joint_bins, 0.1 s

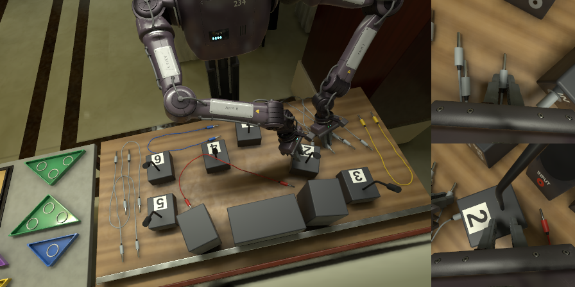R joints 68 -2 -100 76 -45 -30 106, 464 195 96, 33 38 -87, 75 -66 0, 22. L joints 43 74 -96 109 -13 -44 116, 408 356 15, 47 17 -87, 34 -94 0, 12. Torso joints 826. Base. Camera 803 -125 976, -47 1 -88, 19 98 -9

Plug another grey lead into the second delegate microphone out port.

128 128 128 128 128 128 128 51 128 128 128 128 128 128 128 0 128 128 128 128
